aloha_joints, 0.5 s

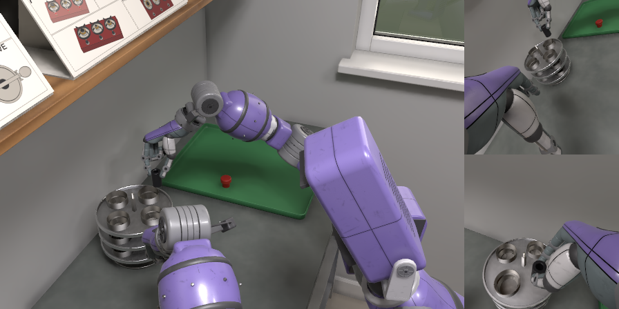R joints 127 74 -58 88 86 -81 42, 564 -401 225, 14 40 -91, 94 -34 0, 9, tips 15 30 124, 16 62 125, 7 45 63, -10 43 56. L joints 139 18 -71 89 95 -77 16, 506 -84 226, 0 0 -100, -51 86 0, 65, tips 15 8 124, 15 -100 126, 6 -44 74, -10 -40 66. Torso joints 305. Base. Camera 411 592 952, -3 -82 -57, -100 4 0
[2.432, 0.314, -1.238, 1.558, 1.652, -1.353, 0.282, 0.68, 0.015, 0.008, 0.124, 0.015, -0.100, 0.126, 0.006, -0.044, 0.074, -0.010, -0.040, 0.066, 2.224, 1.289, -1.019, 1.537, 1.503, -1.420, 0.737, 0.09, 0.015, 0.030, 0.124, 0.016, 0.062, 0.125, 0.007, 0.045, 0.063, -0.010, 0.043, 0.056, 0.305, 0.000, 0.000, 0.000]

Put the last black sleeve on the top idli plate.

[2.437, 0.313, -1.235, 1.555, 1.655, -1.356, 0.282, 0.68, 0.015, 0.009, 0.124, 0.015, -0.102, 0.126, 0.006, -0.044, 0.074, -0.010, -0.040, 0.066, 2.299, 1.086, -1.081, 1.341, 1.421, -1.410, 0.730, 0.00, 0.016, 0.039, 0.122, 0.017, 0.053, 0.123, 0.007, 0.045, 0.063, -0.010, 0.042, 0.056, 0.303, 0.000, 0.000, 0.000]
